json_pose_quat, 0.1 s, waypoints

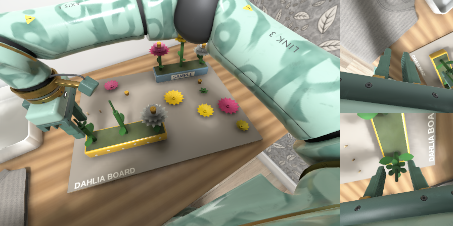R 458 105 916, -1 0 -100, -99 15 1, 43. L 380 343 1031, 0 0 -100, 61 -79 0, 21. Base. Head -24 54. Camera 195 -29 1227, 54 -24 -81, -41 -91 0
{"right": {"position": [0.458, 0.105, 0.916], "rotation": [0.004, 0.650, -0.760, -0.005], "gripper": 0.043}, "left": {"position": [0.380, 0.343, 1.031], "rotation": [0.001, 0.947, 0.321, 0.001], "gripper": 0.021}, "base": [0.000, 0.000, 0.000], "head": [-0.419, 0.942]}

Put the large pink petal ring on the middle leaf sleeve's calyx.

{"right": {"position": [0.458, 0.105, 0.929], "rotation": [0.002, 0.650, -0.760, 0.001]}, "left": {"position": [0.380, 0.342, 1.031], "rotation": [0.001, 0.949, 0.315, 0.001]}, "head": [-0.416, 0.941]}
